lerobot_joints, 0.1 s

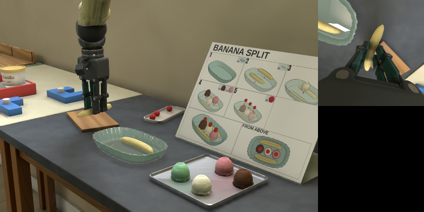R joints 126 0 48 105 -56 -47 60, 621 154 87, 1 0 -100, -30 95 0, 22. Torso joints 657. Base. Camera 60 -1048 467, 53 80 -28, 84 -55 -1
{"j1.pos": 125.7, "j2.pos": 0.2, "j3.pos": 47.7, "j4.pos": 105.2, "j5.pos": -55.5, "j6.pos": -47.1, "j7.pos": 59.5, "grip.pos": 20, "t1.pos": 657.4, "forward.pos": 0.0, "left.pos": 0.0, "turn_left.pos": 0.0}

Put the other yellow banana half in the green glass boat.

{"j1.pos": 129.3, "j2.pos": 0.5, "j3.pos": 43.1, "j4.pos": 108.5, "j5.pos": -51.8, "j6.pos": -43.0, "j7.pos": 75.7, "grip.pos": 18, "t1.pos": 658.3, "forward.pos": 0.2, "left.pos": 0.0, "turn_left.pos": 0.0}
